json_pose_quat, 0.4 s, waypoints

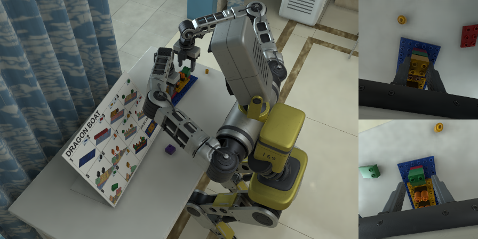R 440 -280 82, 0 0 -100, -100 5 0, 53. L 452 -121 62, 0 1 -100, 100 -6 0, 31. Base. Camera -128 811 1274, 30 -54 -79, -88 -48 0
{"right": {"position": [0.440, -0.280, 0.082], "rotation": [0.001, -0.688, 0.726, -0.003], "gripper": 0.053}, "left": {"position": [0.452, -0.121, 0.062], "rotation": [0.003, -0.728, -0.685, -0.002], "gripper": 0.031}, "base": [0.000, 0.000, 0.000]}

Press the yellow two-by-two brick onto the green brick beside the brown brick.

{"left": {"position": [0.451, -0.119, 0.055], "rotation": [0.003, -0.729, -0.685, -0.001], "gripper": 0.021}}
